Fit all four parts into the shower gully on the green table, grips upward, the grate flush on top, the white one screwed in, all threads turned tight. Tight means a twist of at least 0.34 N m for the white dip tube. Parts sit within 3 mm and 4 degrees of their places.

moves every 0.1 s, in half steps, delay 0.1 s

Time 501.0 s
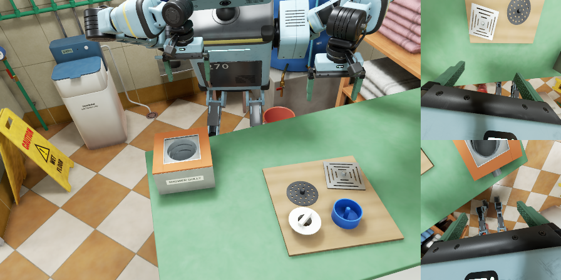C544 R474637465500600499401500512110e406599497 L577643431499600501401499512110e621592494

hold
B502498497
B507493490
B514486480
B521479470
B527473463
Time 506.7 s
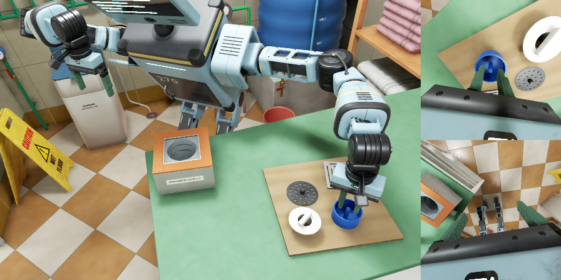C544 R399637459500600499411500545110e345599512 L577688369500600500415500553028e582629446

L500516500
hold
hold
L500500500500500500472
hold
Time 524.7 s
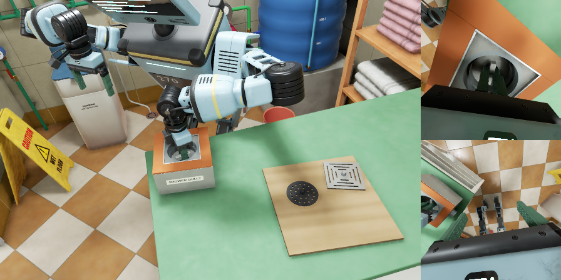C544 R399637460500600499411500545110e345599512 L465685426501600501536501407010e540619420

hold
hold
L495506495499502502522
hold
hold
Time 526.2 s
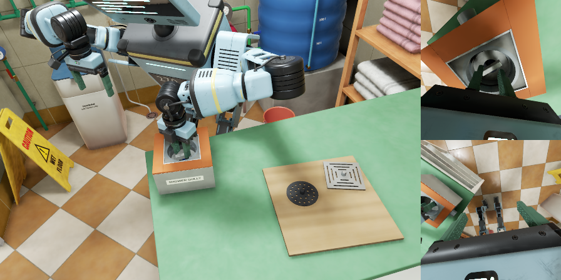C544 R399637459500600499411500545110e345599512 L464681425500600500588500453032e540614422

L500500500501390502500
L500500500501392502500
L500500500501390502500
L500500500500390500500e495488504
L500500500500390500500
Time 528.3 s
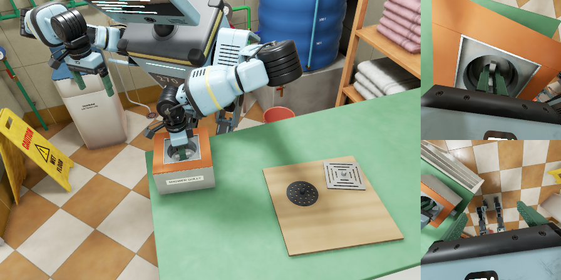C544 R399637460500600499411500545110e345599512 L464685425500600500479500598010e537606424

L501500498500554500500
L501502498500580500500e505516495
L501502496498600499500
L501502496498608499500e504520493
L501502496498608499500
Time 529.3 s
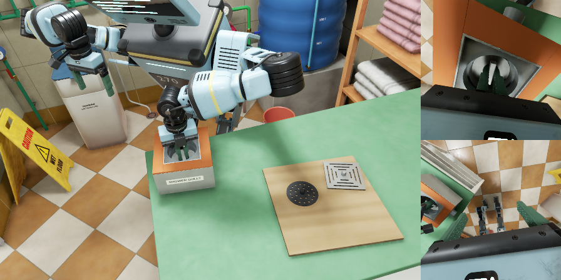C544 R399637460500600499411500545110e345599512 L465685426500600501600500504010e539613422

L498504494496608499500
L498504494496608501500
L496504495498606501500e501514496
L496504495498592501500
L496506495498574501500
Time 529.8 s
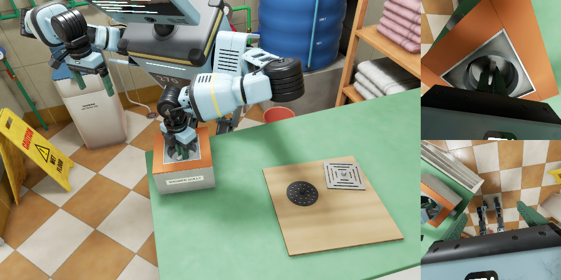C544 R399637460500600499411500545110e345599512 L465685426500600501568501427010e540616421

L496506495498558501500
L496506495498542501500
L495506495498524501500
hold
hold
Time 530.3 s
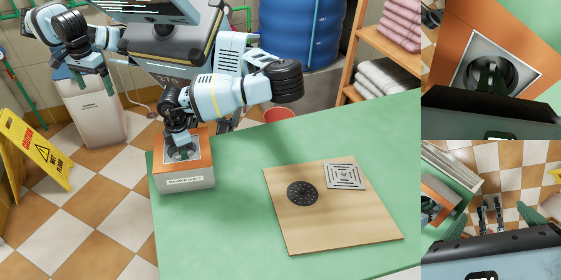C544 R399637460500600499411500545110e345599512 L465685426501600501539501408010e540617421

L495508495498534501500
L495508495498552501500e501514496
L496508495499542502500
hold
hold
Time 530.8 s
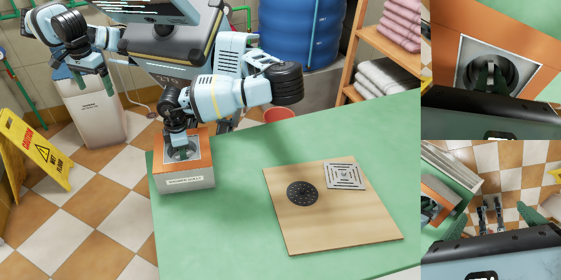C544 R399637460500600499411500545110e345599512 L465685426500600501520501402015e540618420

hold
L497510497498526501500
L497510497498540501500
L499512496498534501500
hold
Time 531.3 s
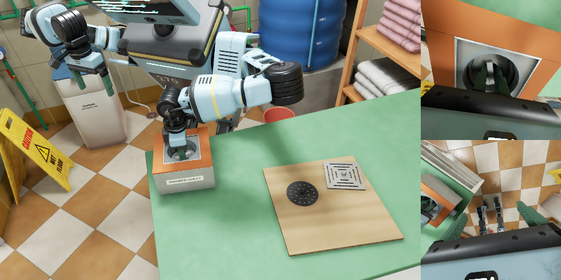C544 R399637460500600499411500545110e345599512 L464685425500600501508501400018e540618420

hold
hold
L499512498498512501514
hold
hold
hold
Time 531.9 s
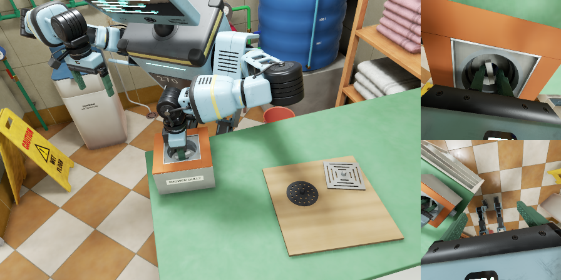C544 R399637459500600499411500545110e345599512 L464686425500600500504500400031e540619420

L501496504500496500500
L501476504500478500500
L501466502500450500500
L500478500500418500500e504482505
L500496500501398502500e497492503
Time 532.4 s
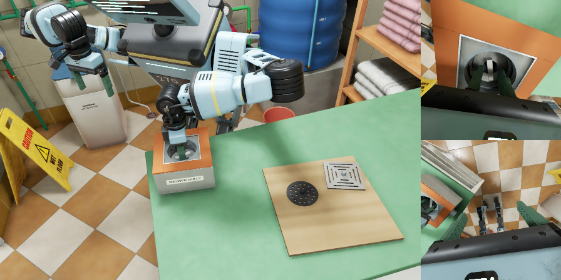C544 R399637459500600499411500545110e345599512 L464682425500600500521500402032e540616421

L500500500501392502500
L500500500500390500500
L500500500500390500500e497488503
L500500500501390502500
L500500500501390502500
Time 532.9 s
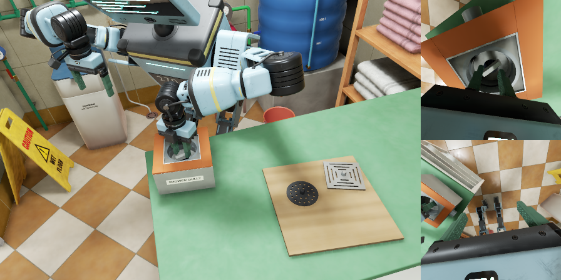C544 R399637460500600499411500545110e345599512 L464681425500600500596500472032e540612422

L500500500500390500500
L500500500500390500500e495484505
L499500498501390502500
L500500500501390502500
L500500500501390502500e495486505
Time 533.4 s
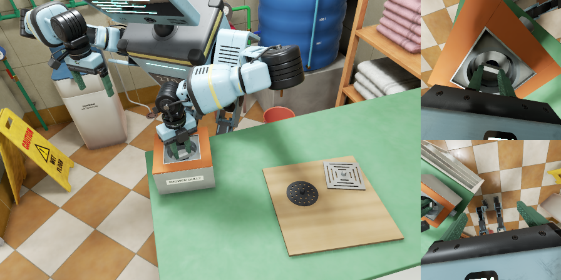C544 R399637459500600499411500545110e345599512 L464681425500600500580500559032e539608424

L500500500500390500500
L500508500500406500500
L500524500500434500500
L500528500501462502500
L500516500501484502500
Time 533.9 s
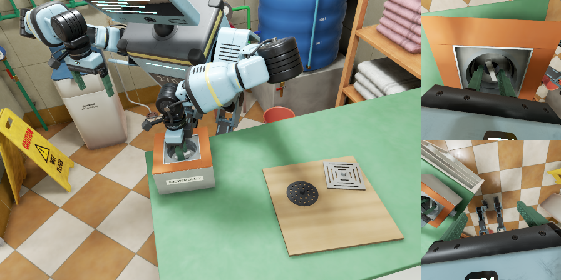C544 R399637459500600499411500545110e345599512 L464684425500600500503500600032e537605425

L500504500500496500500
hold
L500500500500500500468
hold
hold
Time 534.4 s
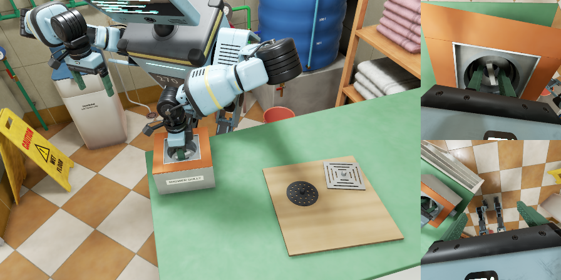C544 R399637459500600499411500545110e345599512 L464685425500600500499500600021e537605425

hold
L499500498500514500500
L499500498499530498500
L499500498498534499500
hold
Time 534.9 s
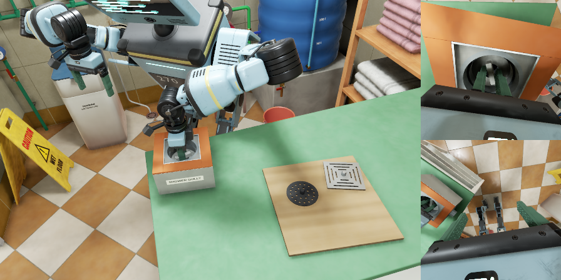C544 R399637459500600499411500545110e345599512 L464685425500600501503499600021e537605425

L501500498498520501500
hold
hold
L501500498500514500510
hold
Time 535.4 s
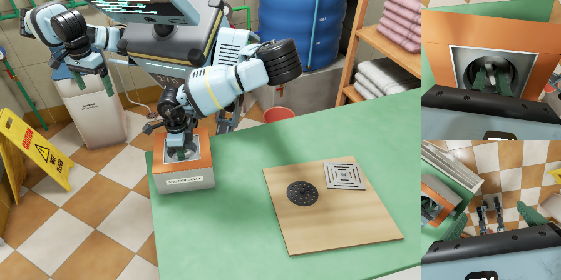C544 R399637460500600499411500545110e345599512 L464685425500600501507500600022e537605425

hold
hold
L499488502e502502499
L501468502
L506444498
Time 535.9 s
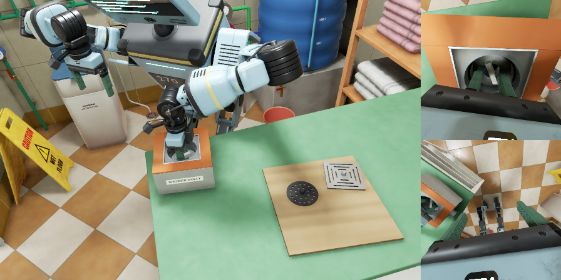C544 R399637459500600499411500545110e345599512 L464684425500600501512500599032e538606424

L517420493
L541426484
L575460473499500498500
L600490464e594540525
L607502459
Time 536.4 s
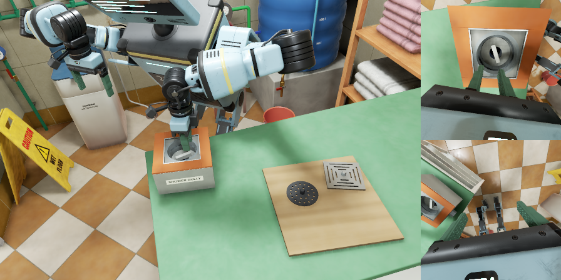C544 R399637460500600499411500545110e345599512 L476669421500600500513500599032e555606432

L607506459
L605508460
L603512461
L605518460
L605522460
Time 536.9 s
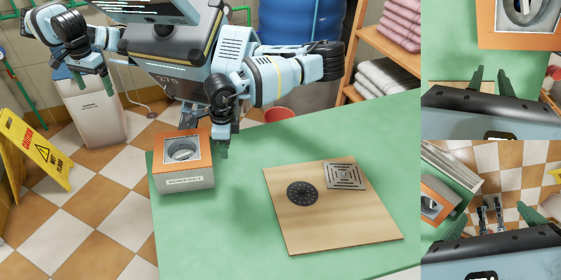C544 R399637459500600499411500545110e345599513 L504671410499600501513500599032e577621442

L605522458
L603522459
L603522459
L605522458
L605524460
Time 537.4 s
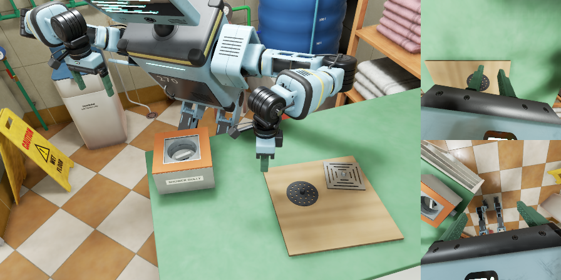C544 R399637459500600499411500545110e345599513 L529676401499600501513500599032e586635451

L595528463
L580536467
L558542475
L532542487
L513532494
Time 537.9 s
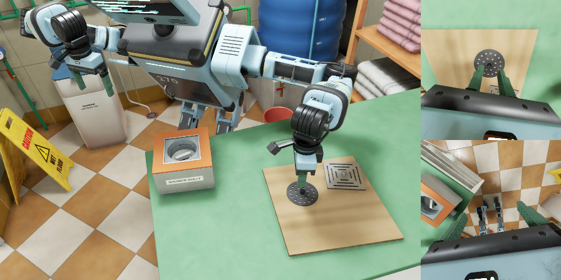C544 R399637459500600499411500545110e345599512 L551685392499600500513500599032e590645457

L503520497
L499510498
L500506500
hold
hold
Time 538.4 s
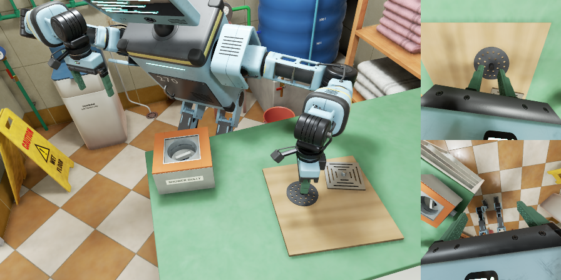C544 R399637459500600499411500545110e345599512 L553690392500600500513500599032e590647458

hold
hold
L498516501
L499532502e504500505
L501536504
L501528502
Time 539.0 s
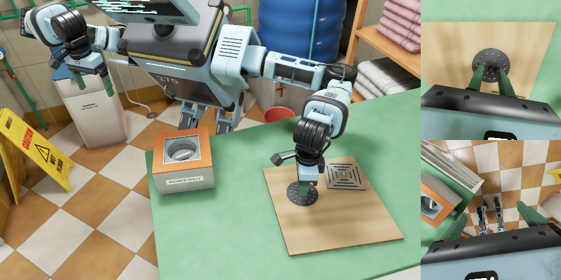C544 R399637459500600499411500545110e345599512 L553695392500600500513500599032e591647458

L500516500
L500506500
hold
L500500500500500500468
hold
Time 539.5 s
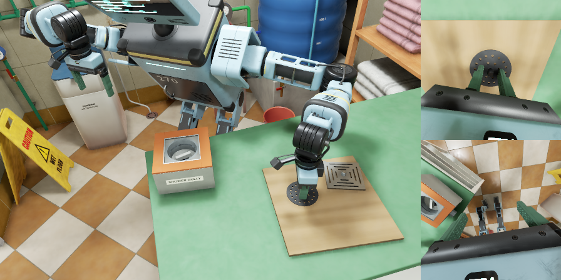C544 R399637459500600499411500545110e345599512 L553697392500600500513500599029e591647459

hold
hold
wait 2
L500480500
L496456501
L477436508
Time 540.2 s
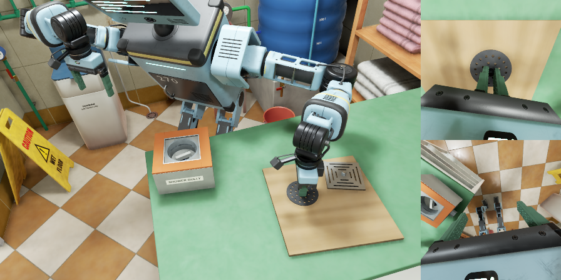C544 R399637459500600499411500545110e345599512 L553695392500600500513500599012e591647458

L455426517
L430436526
L412452533
L405462537
L405464537
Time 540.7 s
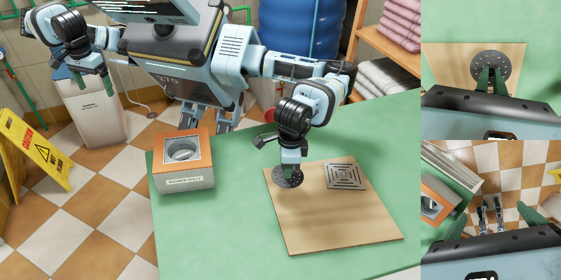C544 R399637459500600499411500545110e345599512 L539680397500600500513500599012e588640454

L405464537
L403464538e465440464
L402466536e458442462
L402470536e452442462
L400476536
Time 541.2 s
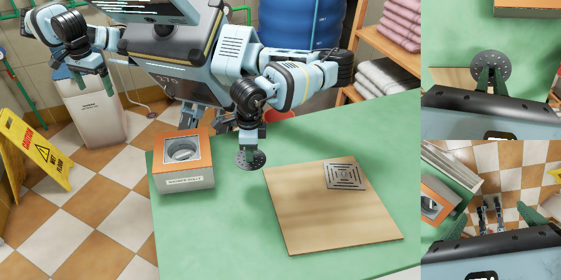C544 R399637459500600499411500545110e346599512 L511669408500600500513500599012e577621442

L397484539
L397492539
L397498539
L396500538
L400502536e415460470
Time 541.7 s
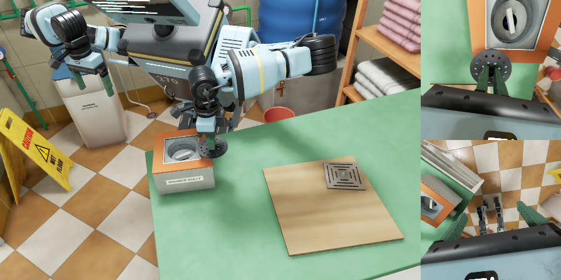C544 R399637459500600499411500545110e346599512 L487666417501600500513500599012e561607435

L410508534e418472473
L425518527
L450524516
L475528507
L492524502
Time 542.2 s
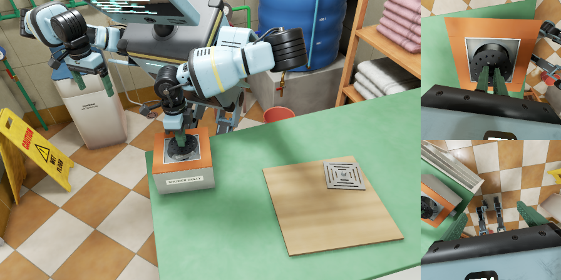C544 R399637459500600499411500545110e346599512 L465669425501600500513500599012e541600429

L498516501
L500508500
L500506500
hold
hold
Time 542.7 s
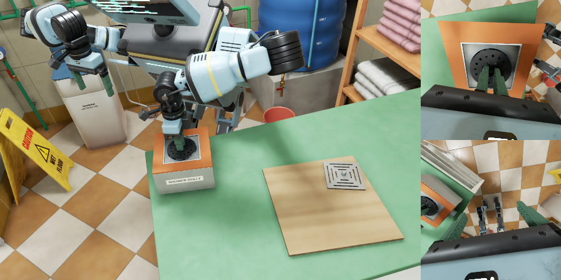C544 R399637459500600499411500545110e345599512 L464674426500600500513500599012e539601427

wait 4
L500502500
L500508500
L500514500
L500518500
L500520500
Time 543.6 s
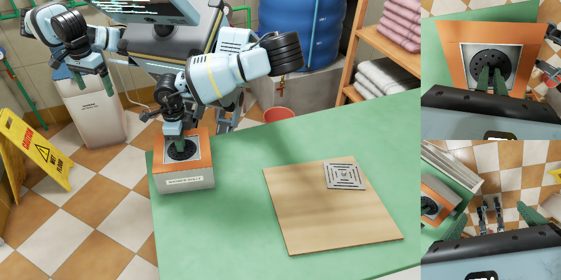C544 R399637459500600499411500545110e345599512 L464676426500600500513500599012e539602427

L500522500
L500520500
L500512500
hold
hold
